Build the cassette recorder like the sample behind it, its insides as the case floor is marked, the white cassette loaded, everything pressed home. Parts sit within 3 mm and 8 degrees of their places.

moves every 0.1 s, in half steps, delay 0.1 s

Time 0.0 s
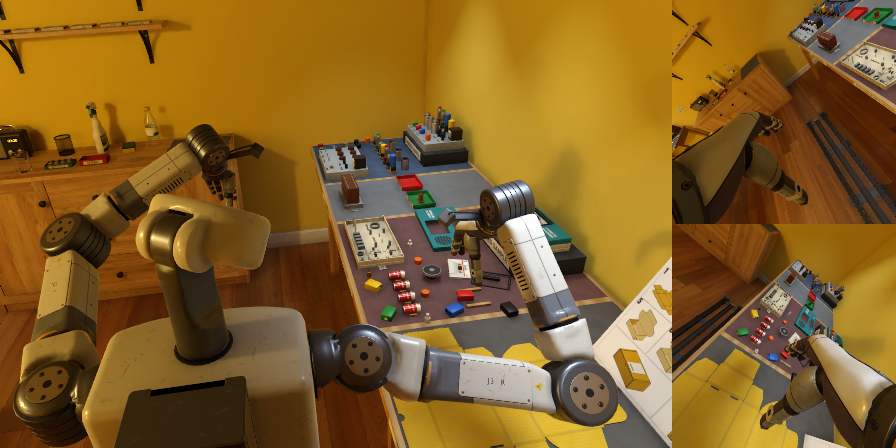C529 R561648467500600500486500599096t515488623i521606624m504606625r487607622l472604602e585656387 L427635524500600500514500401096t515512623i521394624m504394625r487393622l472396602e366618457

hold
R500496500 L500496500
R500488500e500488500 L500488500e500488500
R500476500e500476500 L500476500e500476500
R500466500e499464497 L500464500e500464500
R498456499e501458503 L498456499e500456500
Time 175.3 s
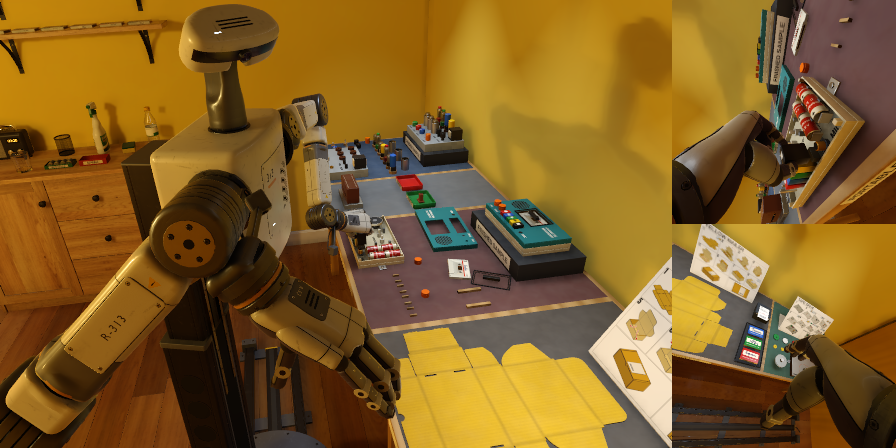C529 R492600344500600500599500484096t515488623i521606624m504606625r487607622l472604602e409608344 L510704602508573568401513498015t516474625i515433625m507455563r489457556l478458551e475604616

L501504503498498506500
L502504504498496506500
L501508503
L501510503499498502500
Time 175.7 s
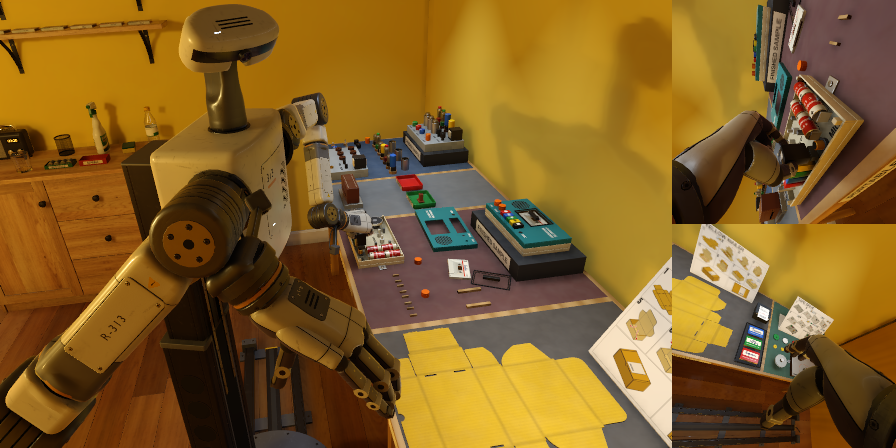C529 R492600344500600500599500484096t515488623i521606624m504606625r487607622l472604602e409608344 L510705602504574567401510496015t516474625i515433625m507455563r489457556l478458551e475603616

L500512500499500502500
L500512500
L500514500
L500514500t502492498i501507499r500500501
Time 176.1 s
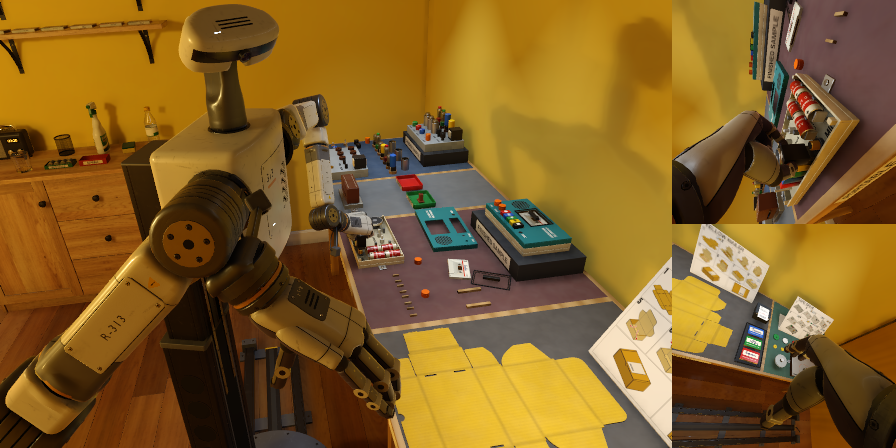C529 R492600344500600500599500484096t515488623i521606624m504606625r487607622l472604602e409608344 L510707602504574567401509496015t516474625i515433625m507455563r489457556l478458551e475605616

L500512500
L500512500
L500512500
L500512500t501491498i501509498
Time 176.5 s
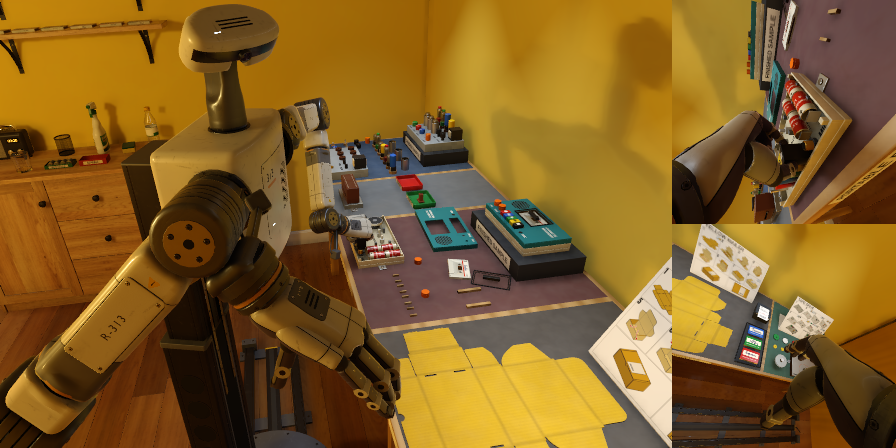C529 R492600344500600500599500484096t515488623i521606624m504606625r487607622l472604602e409608344 L510710603504574567400509496015t516474625i515433626m507455563r490457557l478458551e476607615

L500514500t502490497i501510497r500500499
Lt504488497i502512497m500500499
L502512501t505487497i502514497
Lt505485496i502515496
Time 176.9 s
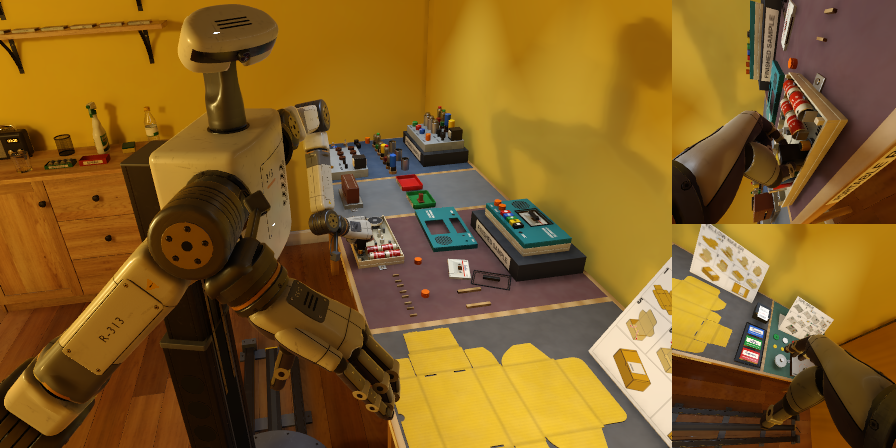C529 R492600343500600500599500484096t515488623i521606624m504606625r487607622l472604602e409608344 L510711602504574567401509496014t514473624i515433625m507455563r490457556l478458551e476608615

Lt506483495i503516495
L502502501t506483496
hold
L502502501
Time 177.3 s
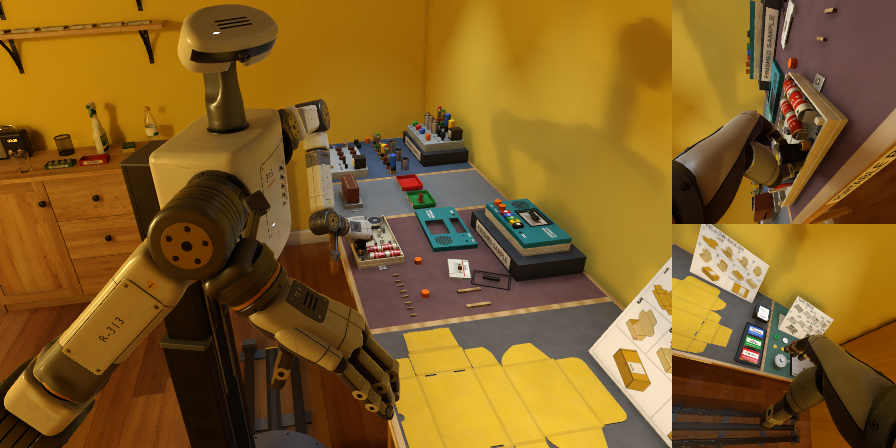C529 R492600343500600500599500484096t515488623i521606624m504606625r487607622l472604602e409608344 L510711602504574567401509495014t515473624i515433625m507455563r490457556l478458551e476608615

hold
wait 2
L500500500
hold
hold
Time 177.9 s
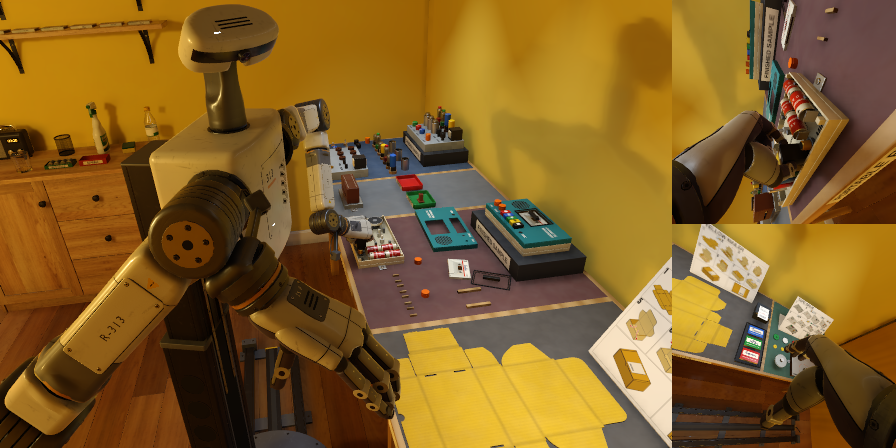C529 R492600344500600500599500484096t515488623i521606624m504606625r487607622l472604602e409608344 L510711603504574567400509496014t515473624i516433625m507455563r490457556l478458551e476608615

hold
L500500500
hold
Lt505483495
hold
Lt504487497i501513497
L501502498t501495499i500505499
L503504499t500501500i500499500
Lt500503500i500497500
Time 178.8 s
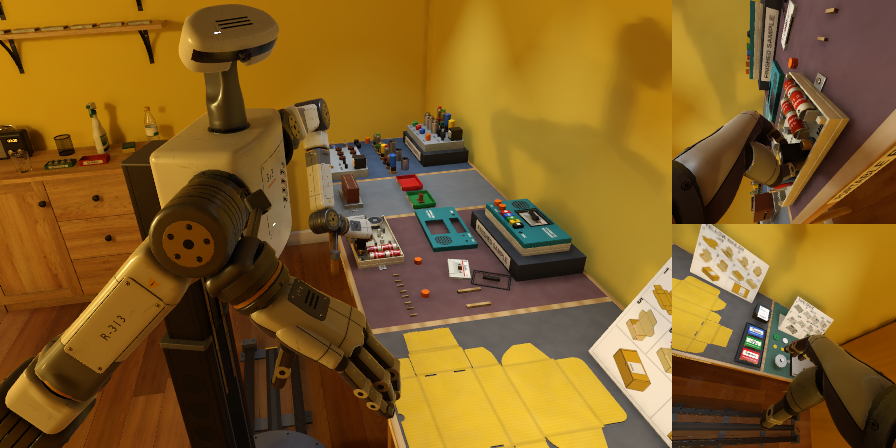C529 R492600344500600500599500484096t515488623i521606624m504606625r487607622l472604602e409608344 L510711603504574567400509496014t516473624i515433625m507455563r490457556l478458551e476607615

Lt501504500i501496500
hold
Li500499500
Lt500501500m500501504r500501502l500500502
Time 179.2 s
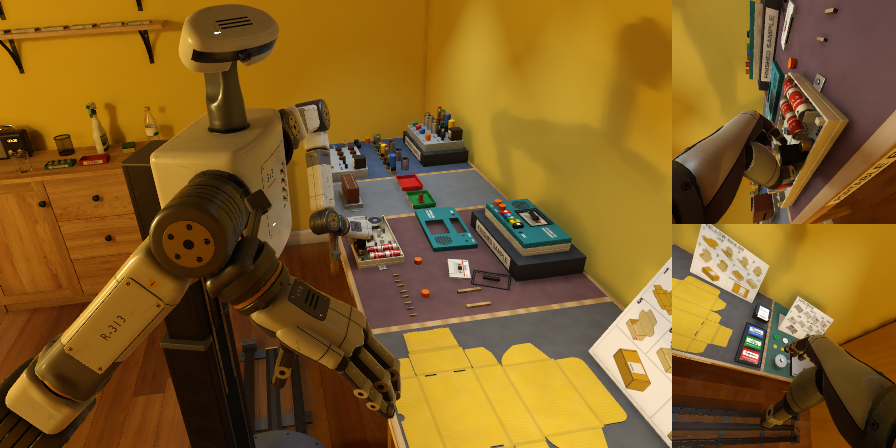C529 R492600344500600500599500484096t515488623i521606624m504606625r487607622l472604602e409608344 L510711602504574567400509496020t515477624i516429625m507455563r490457556l478458551e476608615

Li499500500m500501506r500502506l500501503
Lm500500506l501502506
Li500499500m499500506r500501503l501502505
L500494500t499501500i500499500m499500506r500500502l500500503
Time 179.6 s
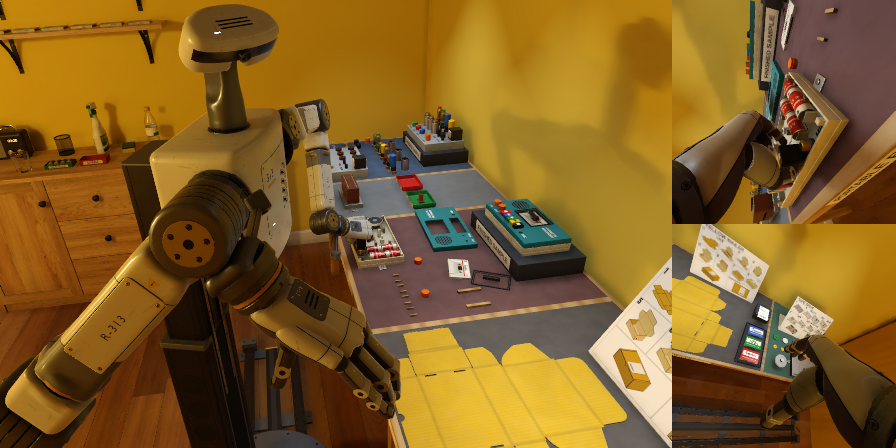C529 R492600344500600500599500484096t515488623i521606624m504606625r487607622l472604602e409608344 L510711602504574567401509496021t516478624i515429625m507456568r490459561l478460555e476608615

L500482500m500500502r500500502l500500502
L500462500m500500502r500500502l500500502
L500444500r500500502
L499426502r500500502
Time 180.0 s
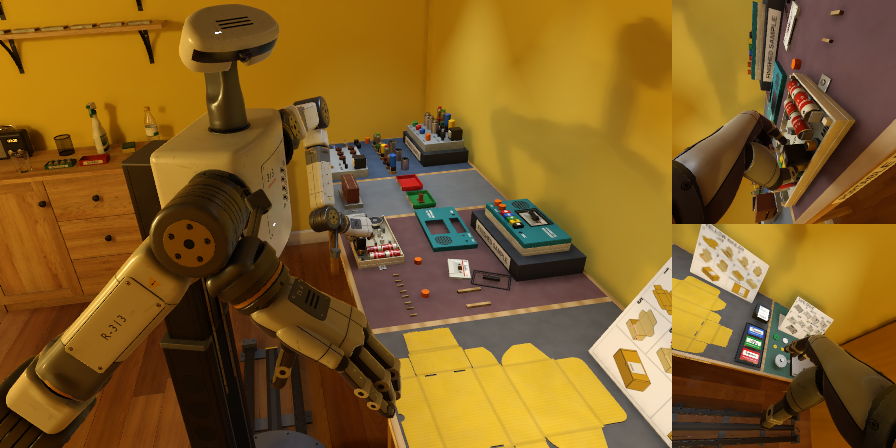C529 R492600344500600500599500484096t515488623i521606624m504606625r487607622l472604602e409608344 L510709602504574567401509496022t515479624i515427625m506456573r490460563l478460558e475605616

L500414500m500500501
L500416500
L500428500
L499450502
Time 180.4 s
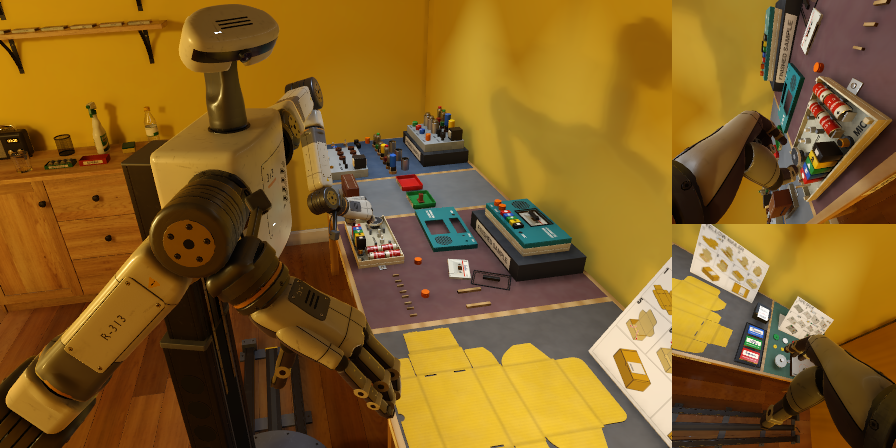C529 R492600344500600500599500484096t515488623i521606624m504606625r487607622l472604602e409608344 L510692602504574567401509496022t515479624i515427625m506457574r490460566l478461559e471591618

L500470500
L500486500
hold
hold
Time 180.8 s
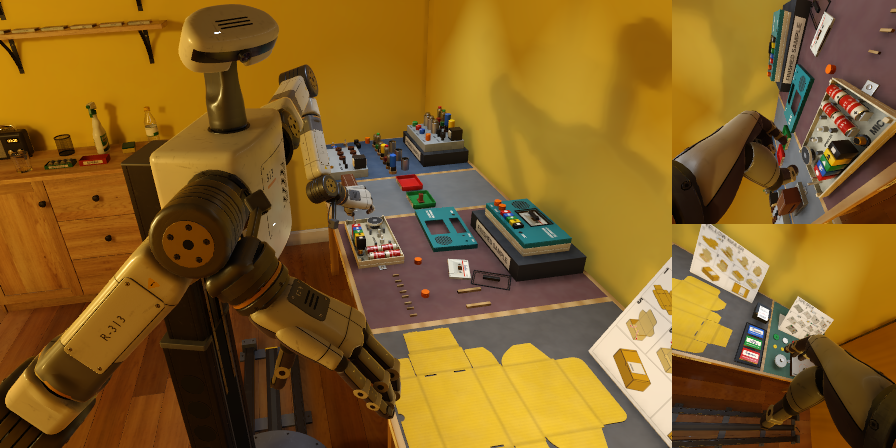C529 R492600344500600500599500484096t515488623i521606624m504606625r487607622l472604602e409608344 L510684602504574567400509496022t515479624i515427625m506457574r490460566l478461559e468584617

hold
B499503496
B496513484
B492527467
B487540450
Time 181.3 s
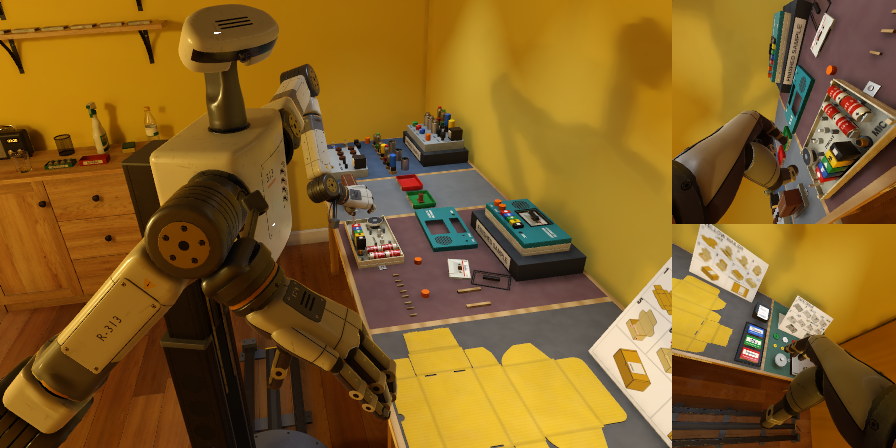C529 R490600344500600500598500482096t515488623i521606624m504606625r487607622l472604602e406608347 L512684602505574567400509497022t515479624i515427625m506457574r490460566l478461559e470584619

B482549438
B479553433
B477550436
B478542444
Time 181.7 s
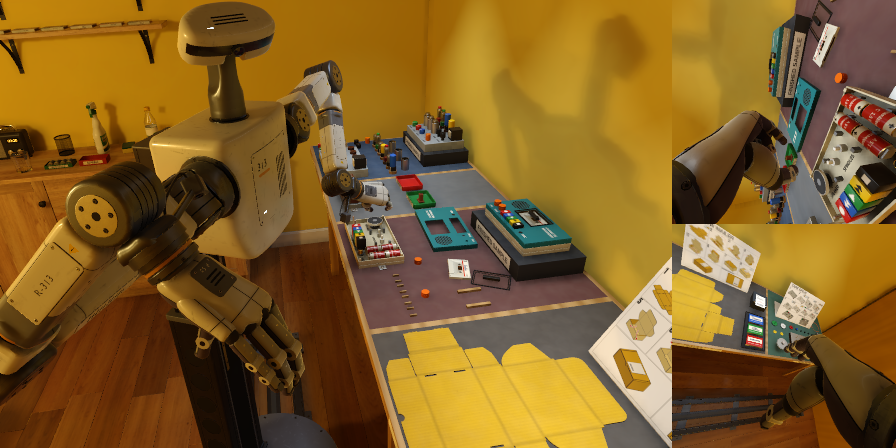C529 R464600357500600500594500467096t515488623i521606624m504606625r487607622l472604602e382608372 L527684608515574565401509513022t515479624i515427625m506457574r490460566l478461559e489584630

B483530458
B491515478
hold
hold
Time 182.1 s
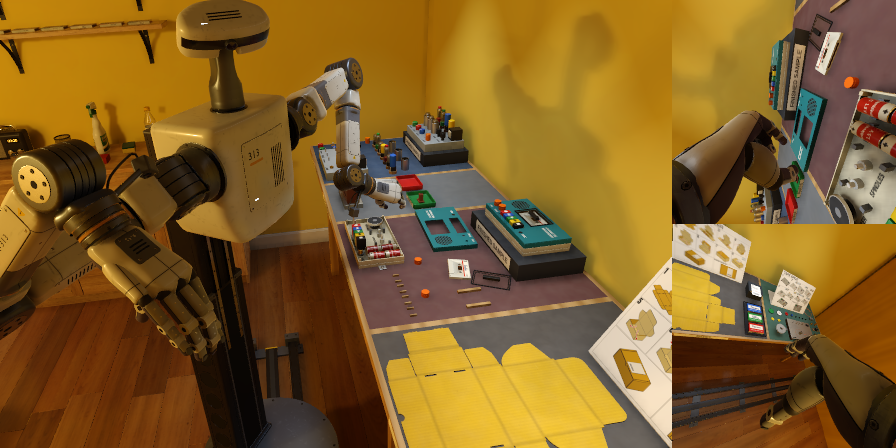C529 R443599370501600499589499455096t515488623i521606624m504606625r487607622l472604602e364608394 L538684611524574563404509526022t515479624i515427625m506457574r490460566l478461559e502584637

hold
hold
hold
hold
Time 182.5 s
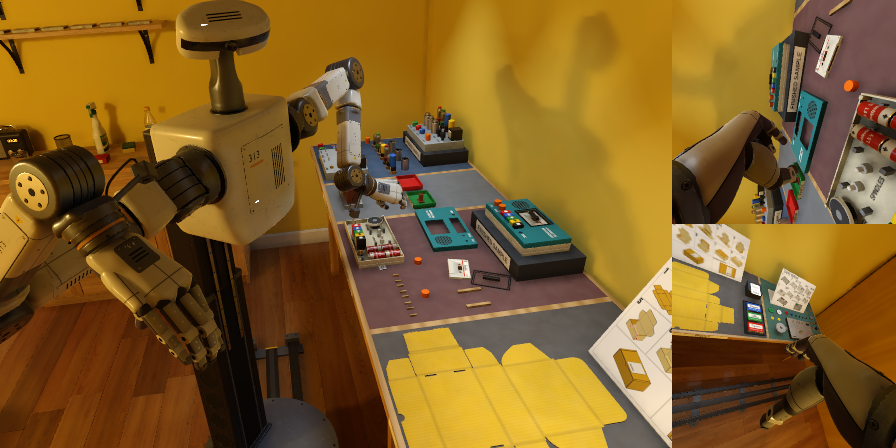C529 R444600367500600500589500455096t515488623i521606624m504606625r487607622l472604602e364608393 L538684609523574563404509525022t515479624i515427625m506457574r490460566l478461559e502584636

hold
hold
hold
hold
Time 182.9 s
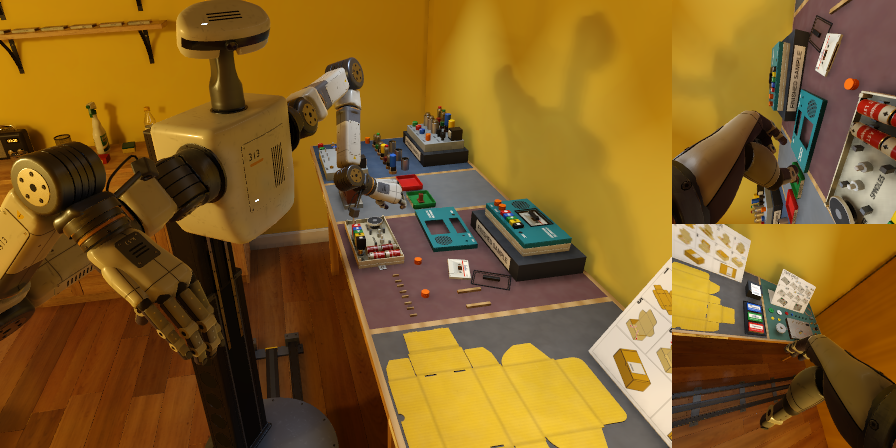C529 R444600368500600500589500455096t515488623i521606624m504606625r487607622l472604602e364608394 L538684610524574563404509525022t515479624i515427625m506457574r490460566l478461559e502584637

R499500502 L499502502
R501510503e500510500 L499512502e500510500
R500528500e500528500 L500528500e500528500
R501544498e500544500 L501544498e500544500
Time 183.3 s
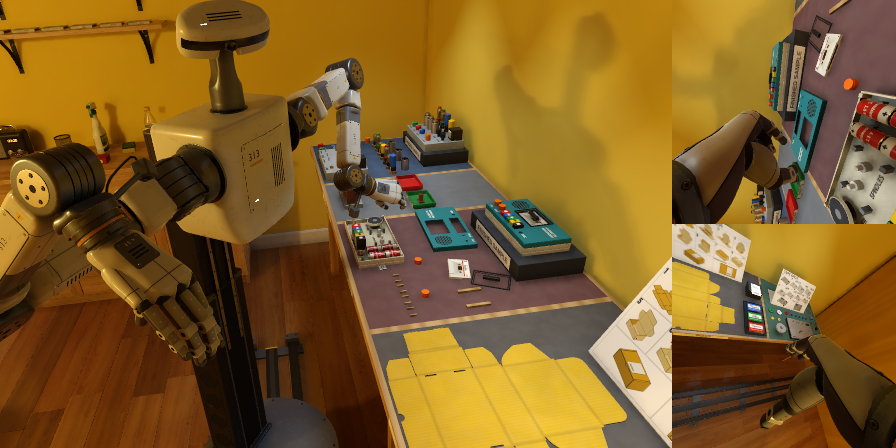C529 R444600368500600500589500455096t515488623i521606624m504606625r487607622l472604602e364608394 L538684610524574563404509525022t515479624i515427625m506457574r490460566l478461559e502584637

R501554498e499550502 L501552498e503552499
R500556500e497552505 L500556500e503556499
R499548502e498546503 L500548500e503548499
R500540500e499540502 L500542500e500540500
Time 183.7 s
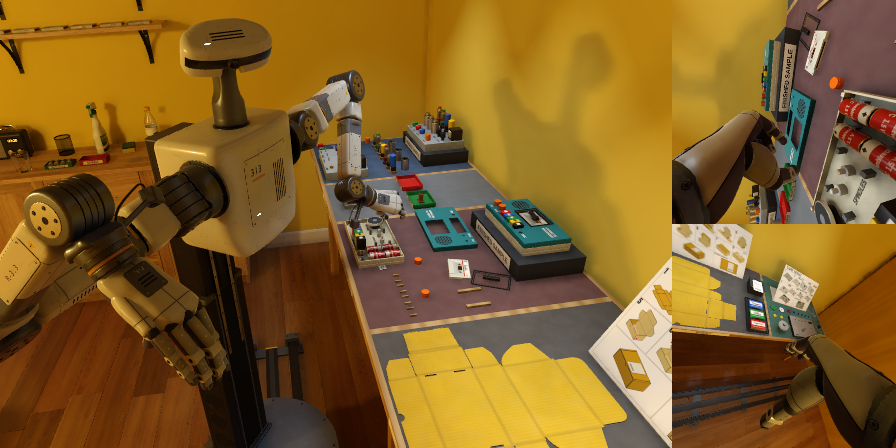C529 R444611368500600500589500455096t515488623i521606624m504606625r487607622l472604602e364618394 L538695610523574563404509525022t515479624i515427625m506457574r490460566l478461559e503594637

R500532500e503536495 L500532500e497532501
Re504524493 L500516500e494516501
hold
hold
